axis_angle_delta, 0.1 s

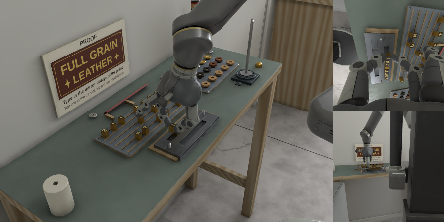R 409 402 66, 20 5 -98, 94 26 21, 11, tips 0 -18 176, 30 99 175, 0 16 178, -30 108 170. Base. Camera -170 885 631, 64 -51 -57, -64 -77 -3

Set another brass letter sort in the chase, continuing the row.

position: 0.0 0.0 -0.5; rotation: 0.45 -0.89 0.00 0.5; gripper: 0.0; thumb: 0.0 0.9 -0.3; index: 0.0 0.0 0.0; middle: 0.0 -1.4 -0.5; ring: 0.0 0.1 -0.1
